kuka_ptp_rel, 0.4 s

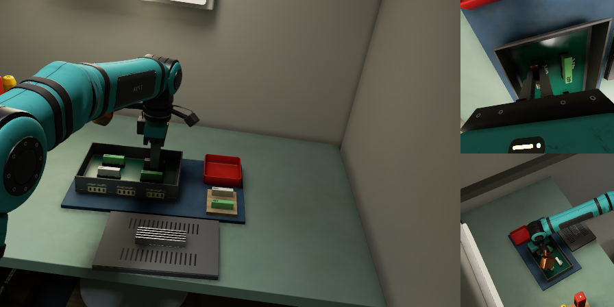R joints 29 25 78 0 77 -106, 794 -410 51, 0 0 -100, -97 23 0, 11. Camera -189 -276 653, 83 -27 -49, -24 -96 12

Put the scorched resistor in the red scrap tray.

PTP_REL {A1 0.28, A2 -0.18, A3 -2.57, A4 0.00, A5 2.73, A6 -0.27}
GRIP(0.0)
